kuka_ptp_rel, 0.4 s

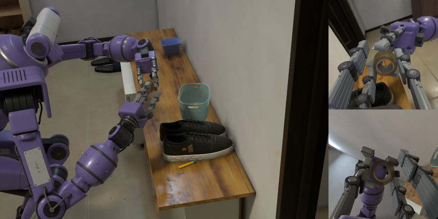R joints 45 34 -4 128 95 -23 -152, 618 -4 701, 55 79 28, 26 15 -95, 41. L joints 76 73 -23 106 144 -56 -74, 620 37 721, -9 -98 -17, -99 10 -7, 41. Torso joints 59. Camera 510 -1482 1485, 9 86 -51, 99 -15 -7

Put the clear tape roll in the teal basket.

R: PTP_REL {A1 0.06, A2 -0.04, A3 0.04, A4 -0.10, A5 0.19, A6 -0.12, A7 -0.26}
R: GRIP(56.2)
L: GRIP(35.2)
